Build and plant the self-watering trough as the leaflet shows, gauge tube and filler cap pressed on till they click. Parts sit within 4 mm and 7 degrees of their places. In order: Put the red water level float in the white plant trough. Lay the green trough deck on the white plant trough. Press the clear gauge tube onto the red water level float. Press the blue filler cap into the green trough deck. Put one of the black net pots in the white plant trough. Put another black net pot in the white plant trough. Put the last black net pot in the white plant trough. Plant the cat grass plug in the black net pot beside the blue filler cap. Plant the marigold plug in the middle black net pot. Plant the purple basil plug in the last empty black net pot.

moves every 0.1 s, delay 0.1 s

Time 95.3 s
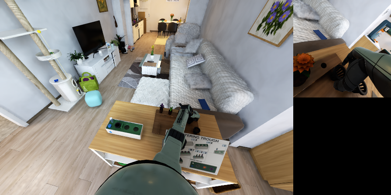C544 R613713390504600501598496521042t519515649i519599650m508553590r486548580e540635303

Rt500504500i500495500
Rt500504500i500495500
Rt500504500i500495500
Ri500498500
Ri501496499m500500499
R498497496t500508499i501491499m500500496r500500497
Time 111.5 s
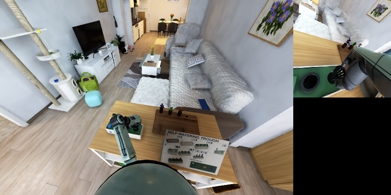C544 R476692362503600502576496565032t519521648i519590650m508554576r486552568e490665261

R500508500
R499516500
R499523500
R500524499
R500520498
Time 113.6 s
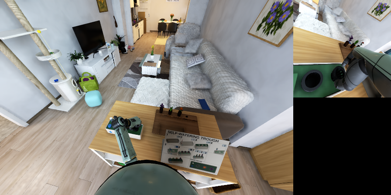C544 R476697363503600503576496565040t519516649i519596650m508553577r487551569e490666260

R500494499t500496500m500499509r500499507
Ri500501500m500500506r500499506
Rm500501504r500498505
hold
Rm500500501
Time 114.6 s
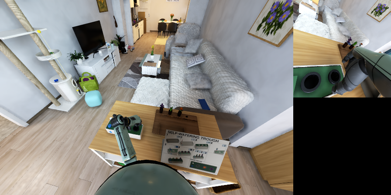C544 R476695363503600502576496565084t519494649i526618651m506576639r487548579e490665261

Ri505507498m502547511
Rm501521500
hold
R501500499500499500500t501501501i501501500m500497500
R505499501500498500500t500505501i500497499m500490500
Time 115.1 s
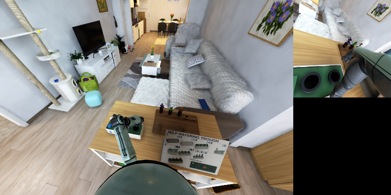C544 R476695363503600502575496566115t519487648i531621651m508624650r487548580e490665261

R512496505500497500500t500508501i500494499m500488500
R522492512500493500500t500511501i500491499m501489500
R532488518500490500500t500510501i500491500m501490500
R539486521500488500500t500507499i500490500m500489500
R542485523500487501500t500505499i500489500m500489500
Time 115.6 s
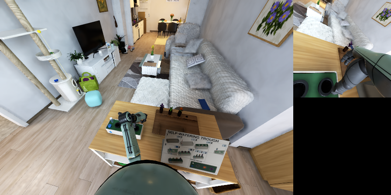C544 R490690371503600502565497576087t519501649i530608650m508606650r487548580e494665263

R544486523500487500500t500507499i500489500m500489500
R545487523500487500500t500509500i500495500m500495500
R545490524500487500500t500511500i500495500m500496500
R545494525501488500500t500505500i501500500m500499500
R545497525501488500500i500497500m500496500r500500499
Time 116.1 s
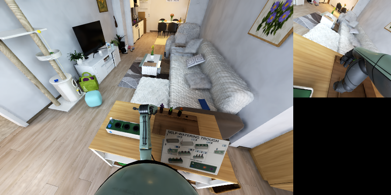C544 R514684385501600501543499590064t519513649i531598650m508596650r487548580e503662273

R546499524500488500500i500499500m500499500r500500499
R546500525500488500500t500503500i500497500r500500499
R545501525501488500500t500501500i500499500r500500501
R544501526501488500500t500505500i500497500m500498500r500500499
R543500527500488500500t500501500i500499500m500501500r500500501
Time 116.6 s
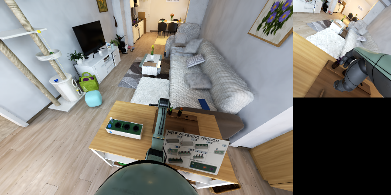C544 R537684399501600500523500597061t520514649i531596650m508595650r487548580e513657284

R543499526500489500500t500501500m500500499
R541499525501490500500t500501500m500501500r500500501
R536501522501491501500
R532503518500491500500
R524505513501493500500t500501500
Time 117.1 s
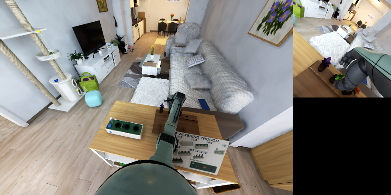C544 R560684413500600499502501600059t520517649i531594650m508595650r487548580e528642300

R514508507501496500500
R505508502501498500500
R501503499
hold
R499500498500500500500
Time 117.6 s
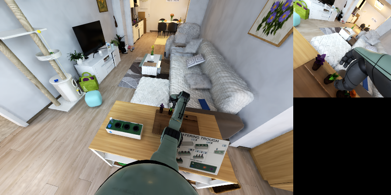C544 R566687417500600500496500600058t520517649i531594650m508595650r487548580e535635305

hold
hold
R499507497
R499515497
R499528497
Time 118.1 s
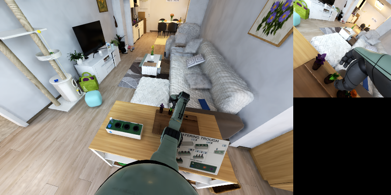C544 R566690417500600500496500600058t520517649i531594650m508595650r487548580e535635306

R499537497500500499500
R499539496
R498534497
R498524496
R498514495
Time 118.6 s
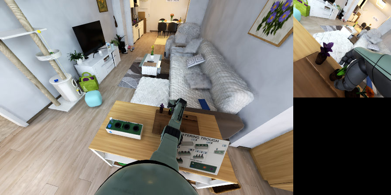C544 R566708417500600499496501600058t520517649i531594650m508595650r487548580e535634307

R498506495
hold
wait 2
Rt500503500i500497500m500497500
R499498495t500505500i500495500m500495500
Ri500495500m500495500
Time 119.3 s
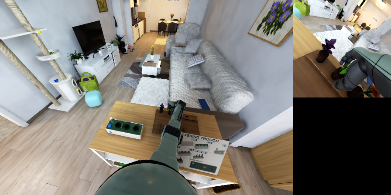C544 R566711417500600499496501600055t520519649i531593650m508593650r487548580e535633307

Rt500505500i500495500m500495500
Rt500504500i500495500m500495500
Rt500504500i500495500m500495500
Rt500504500i500495500m500495500
Rt500504500i500495500m500495500
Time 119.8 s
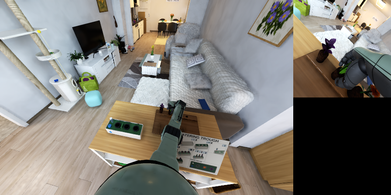C544 R566711417500600499496501600042t520525649i531586650m508586650r487548580e535633307

Rt500505500i500495500m500495500
Rt500505500i500495500m500495500
Rt499500500i500495500m500499500
Rt500503499i500499499m500499499
Rt500507498i499498499m500497498r500500498
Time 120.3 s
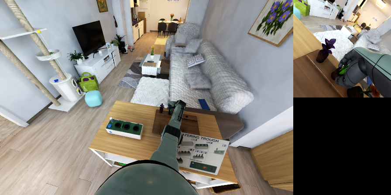C544 R566711417500600499496501600033t520528649i531580650m508580650r487548580e535633307

R498497495t501512498i499497499m500495499r500500496
R498491496t501511498m500495499
R498484496i500495499r500500496
R497478495i500494499m499494498r500500497
R495473494r500500497
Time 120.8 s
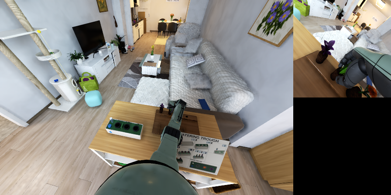C544 R566708416501600500496500600029t520531648i531579650m508580650r487548576e535634306

R492472492i499495499r500501497
R488476488
R484479485t500509498r500501497
R482479483
R476480481r500501497
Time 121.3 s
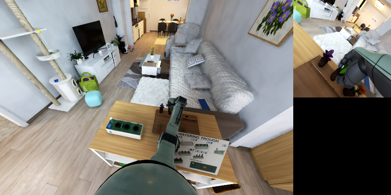C544 R561694412501600500496500600027t520531648i530578650m508578650r487549571e530642299

R470480477
R463482475
R457485475t501509499i500495499r500501498
R452489476
R450492478
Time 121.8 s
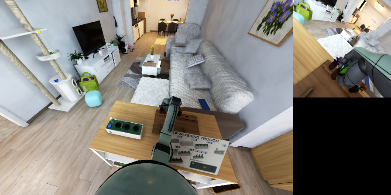C544 R543683400501600500496500600027t519532648i531578650m508578650r486551568e521653289

R448495480499499501500
R447498482
R446499483
R445499484
R446500485
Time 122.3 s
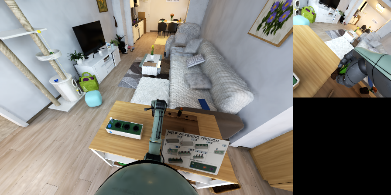C544 R515680389501600500496500600026t520533649i531578650m508578650r486551567e508660279

R446500485
R446500486
R446500486
R447499487
R447498487
